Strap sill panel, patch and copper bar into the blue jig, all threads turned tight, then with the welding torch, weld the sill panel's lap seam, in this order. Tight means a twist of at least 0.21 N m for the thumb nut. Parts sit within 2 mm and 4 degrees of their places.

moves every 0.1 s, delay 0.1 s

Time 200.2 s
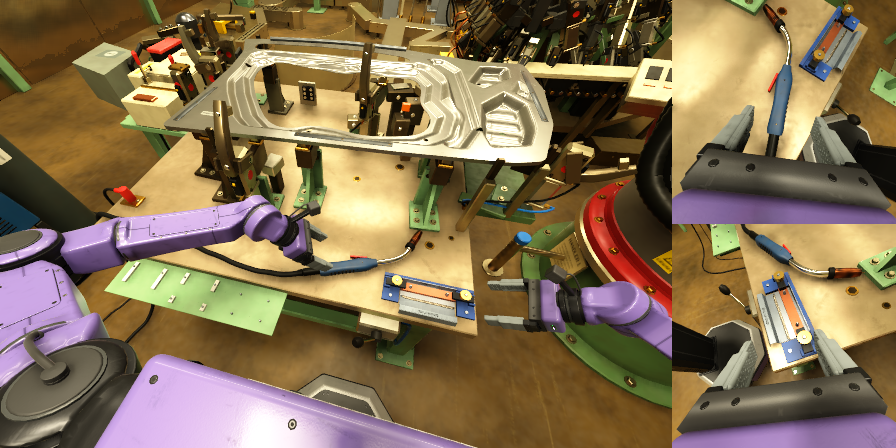C553 R589652306432567530541500591081e632579214 L493648338560579510516500401080e385589299 E514553

hold
hold
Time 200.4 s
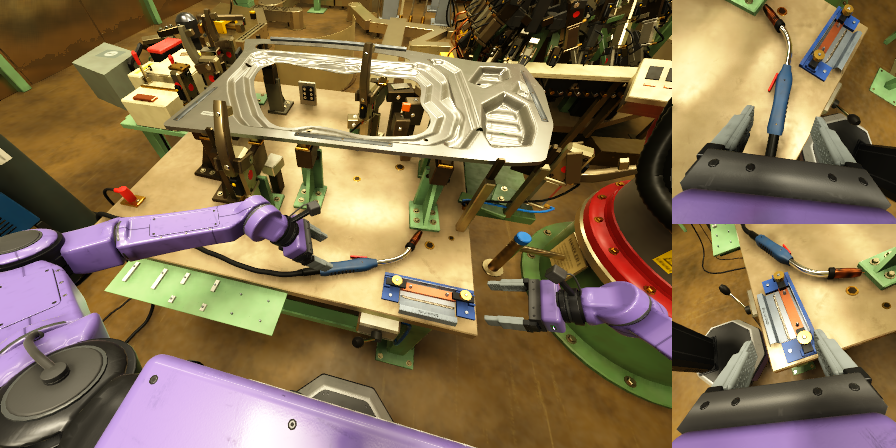C553 R589652306432567530541500591081e632579214 L493648339560579510516500401080e385589299 E514553

done
